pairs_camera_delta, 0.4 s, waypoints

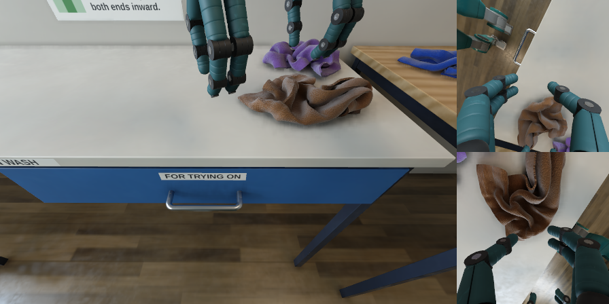R 132 -182 302, 0 70 71, 43 64 -63, 48, tips 0 -33 145, 12 31 147, -12 33 146. L -21 -104 238, 0 69 72, -42 -65 63, 48, tips 0 33 146, 12 -32 146, -12 -32 147. Base. Head 0 46. Camera 1043, 0 -70 -72

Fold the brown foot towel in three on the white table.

R: position x=+0 y=+0 z=+0 grip=+1 thumb thumb_x=+0 thumb_y=+1 thumb_z=+0 index index_x=+0 index_y=+0 index_z=+0 middle middle_x=+0 middle_y=+0 middle_z=+0 | L: position x=+0 y=+0 z=+0 grip=+1 thumb thumb_x=+0 thumb_y=+0 thumb_z=+0 index index_x=+0 index_y=+0 index_z=+0 middle middle_x=+0 middle_y=+0 middle_z=+0 | base forward=+97 left=-32 turn_left=+0.0
